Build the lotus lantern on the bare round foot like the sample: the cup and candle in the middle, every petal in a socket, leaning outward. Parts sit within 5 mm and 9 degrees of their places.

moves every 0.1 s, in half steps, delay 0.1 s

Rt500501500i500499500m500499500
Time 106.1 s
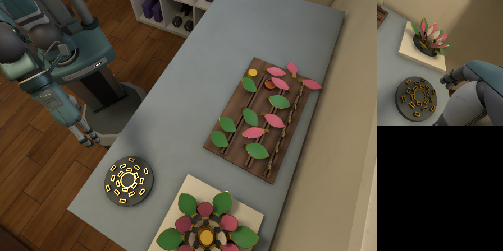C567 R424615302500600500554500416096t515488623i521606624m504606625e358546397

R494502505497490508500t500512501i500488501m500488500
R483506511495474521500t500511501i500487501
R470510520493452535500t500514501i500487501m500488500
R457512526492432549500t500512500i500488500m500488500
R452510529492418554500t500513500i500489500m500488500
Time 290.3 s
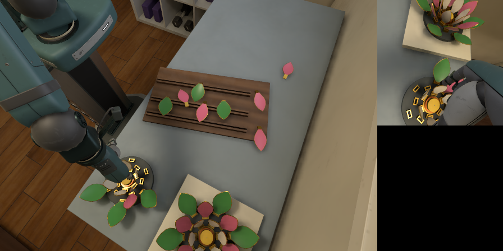C567 R447629280479589540542545421071t515488623i515605624m506543576e412510338

R532490519492488497500t500511501
R563488540486476494500t500513500i500487500
R591494559479464490500t500508496i500487490
R608498570476458488500t500511490i500486484
R615502576477456485500t501513483i501488484
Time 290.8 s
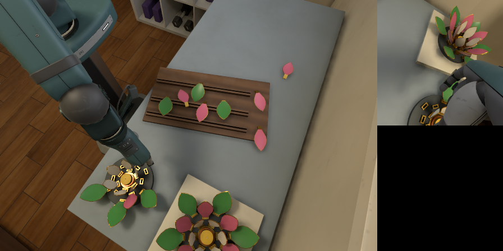C567 R462627288477594524560533427045t516505623i515585621m506544574e415508345

R618502581477458487500t500509486i501490491
R617502584479458486500t500511491i501490497
R616502586480460483500t501510496i501493499
R616504589482462482500t501510499i501495500
R612508591483462484500t501502499i501496500
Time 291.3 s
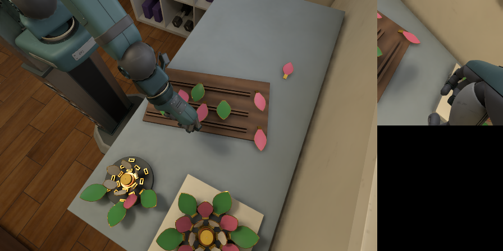C567 R492628308486599498587511451020t517522607i517570608m506544574e424507355

R610514592485462483500i500497500
R607526594485466483500t500499500
R602538594486468482500t500503500
R591556586487472484500t500504500
R574578574491476487500t500501499i500498499
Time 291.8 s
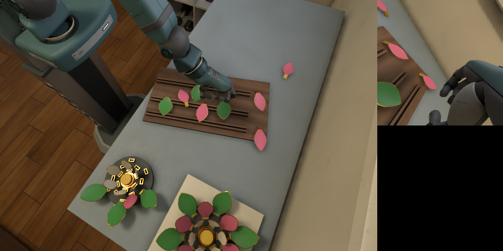C567 R519634330504598482598493481016t517525606i517567608m506544574e437512361

R552584554495484489500t500502499i501496499m500500497
R527576531496492493500t500500499i500499500m500499500
R509550513498496496500t500503500i500498500m500500499
R503522505t500501501i499502501m500500502
hold
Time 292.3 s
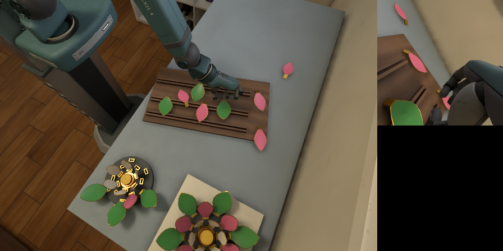C567 R528651339511597479599487492012t517527606i518565607m506543573e452526362

Ri500502500
hold
R501512506
R500534518503498501500
R501552529
R501562533503496501500
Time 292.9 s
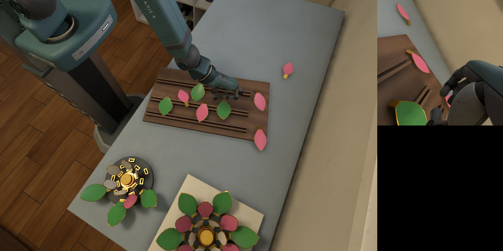C567 R529654341511597479599487492012t517528606i518567608m506544574e454529363

R502562530502496499500
R501556524502498499500
R500546518
R500536509
R501522502
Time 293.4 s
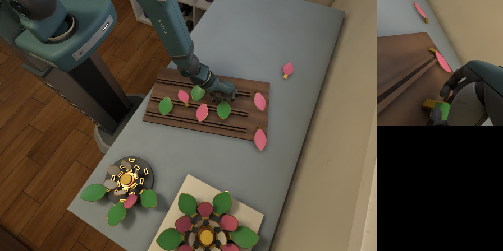C567 R529669348512598482599487494012t517528606i518567608m506544574e462540364

R500510500500500500500
hold
hold
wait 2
R500500500t500505500i500495500
hold
